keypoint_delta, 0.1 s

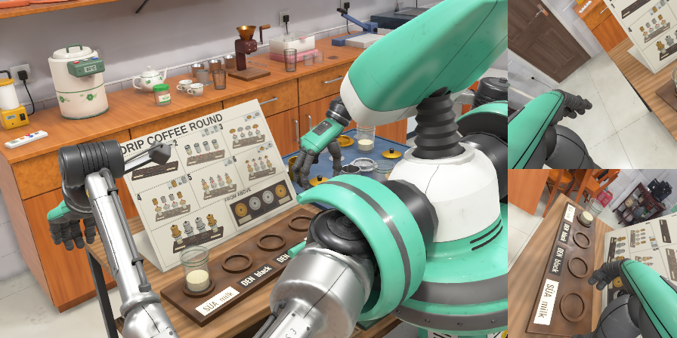R 114 546 1062, -1 100 1, -90 -1 -43, 72, tips 15 3 124, 24 90 126, 6 91 125, -10 40 66, -22 39 59. L -269 442 654, 0 100 0, 63 0 -78, 96, tips 15 12 123, 21 -106 124, 4 -106 125, -13 -107 122, -28 -104 102. Base. Camera 685, -3 43 90, 100 7 0

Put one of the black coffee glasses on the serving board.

R545501537505499502497500498t500500500i499500500m500500500r500500500l500500500 L500500500500500500500500500
